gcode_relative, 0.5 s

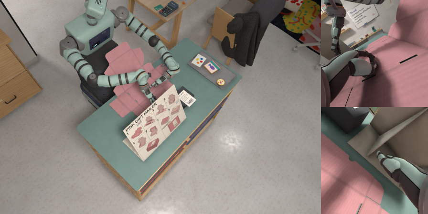R 668 -65 889, -18 -6 -98, 97 -17 -17, 22, tips 48 86 63, 23 119 83, 4 122 92. L 597 81 805, -28 -38 -88, -14 92 -35, 0, tips 28 -65 79, 24 -93 101, 4 -34 53. Base. Camera 1203 -600 2239, -28 36 -89, 73 68 5

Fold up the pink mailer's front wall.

T1 G91 G1 X0.1 Y-0.6 Z0.0 A0.0 B0.0 C-0.5 S0.0
T1 M100 (thumb) 5.8 -5.8 3.7
T1 M100 (index) -3.0 -51.1 6.6
T1 M100 (middle) -0.5 -53.3 3.1
T2 M100 (index) 0.0 1.0 1.0
T2 M100 (middle) 1.3 0.2 -0.5
